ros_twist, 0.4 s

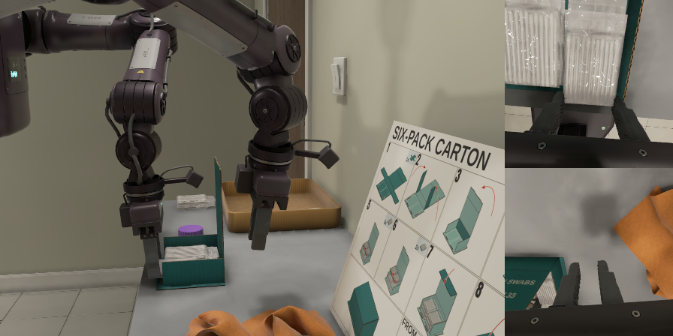R 510 -206 109, -13 17 -98, -4 -98 -17, 21. L 351 -79 31, 7 0 -100, -5 -100 0, 56. Base. Camera 359 -986 373, 18 97 -19, 98 -19 -2

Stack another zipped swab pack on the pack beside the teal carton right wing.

right_twist: {linear: {x: 0.000, y: 0.000, z: 0.000}, angular: {x: 0.00, y: 0.00, z: 0.00}}
right_gripper: {position: 0.021}
left_twist: {linear: {x: -0.001, y: 0.000, z: -0.001}, angular: {x: 0.00, y: 0.01, z: 0.00}}
left_gripper: {position: 0.071}
cmd_vel: {linear: {x: 0.000, y: 0.000}, angular: {z: 0.000}}
